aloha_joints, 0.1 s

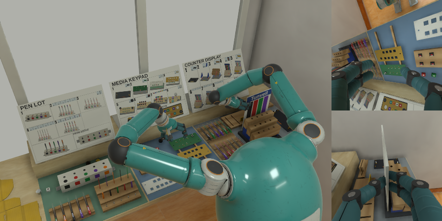R joints 123 39 -125 90 -87 108 64, 489 -309 225, -7 -89 -44, -100 6 2, 0, tips 0 -7 145, 12 7 147, -12 8 146. L joints 109 85 -91 117 125 -56 -65, 421 160 235, 1 -50 -86, 34 82 -47, 50, tips 0 34 145, 12 -33 147, -12 -32 146. Torso joints 462. Base. Camera -508 685 1259, 70 -35 -63, -44 -90 0
[1.897, 1.476, -1.585, 2.036, 2.180, -0.983, -1.132, 0.39, 0.000, 0.034, 0.145, 0.012, -0.033, 0.147, -0.012, -0.032, 0.146, 2.153, 0.688, -2.178, 1.567, -1.523, 1.890, 1.122, 0.00, 0.000, -0.007, 0.145, 0.012, 0.007, 0.147, -0.012, 0.008, 0.146, 0.462, 0.000, 0.000, 0.000]

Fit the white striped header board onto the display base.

[1.897, 1.476, -1.585, 2.036, 2.180, -0.982, -1.133, 0.39, 0.000, 0.034, 0.145, 0.012, -0.032, 0.146, -0.012, -0.033, 0.146, 2.146, 0.681, -2.181, 1.563, -1.526, 1.891, 1.130, 0.00, 0.000, 0.013, 0.133, 0.012, -0.011, 0.137, -0.012, -0.009, 0.138, 0.462, 0.000, 0.000, 0.000]
